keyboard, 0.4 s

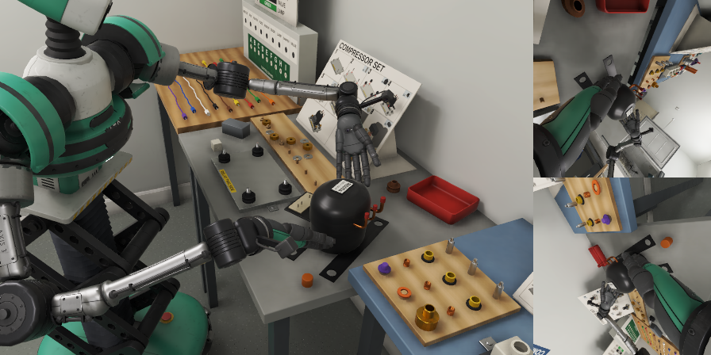R 84 509 695, 50 -29 82, 43 90 6, 29, tips 55 104 75, 27 143 97, 4 153 102, -18 145 97, -40 123 85. L 199 510 907, -28 -28 -92, -23 -91 35, 29, tips 55 -104 74, 26 -143 96, 4 -153 102, -18 -145 97, -40 -123 85. Base. Camera 1485, 0 55 84, 100 1 0

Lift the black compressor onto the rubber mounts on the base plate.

R> d4 s2 i1 x1 L> d6 f1 w2 k1 j1
